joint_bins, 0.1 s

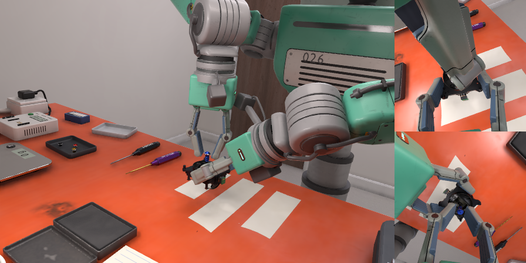R joints 115 13 59 85 -62 -70 34, 542 -78 102, 0 0 -100, 45 -89 0, 18. L joints 92 19 75 82 -46 -38 -57, 542 -65 65, -6 -76 -65, -99 10 -2, 58. Torso joints 284. Base. Camera 961 223 310, -75 -58 -32, -63 77 7

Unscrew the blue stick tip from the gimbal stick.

134 124 120 128 136 134 169 40 128 128 128 128 128 128 128 107 128 128 128 128
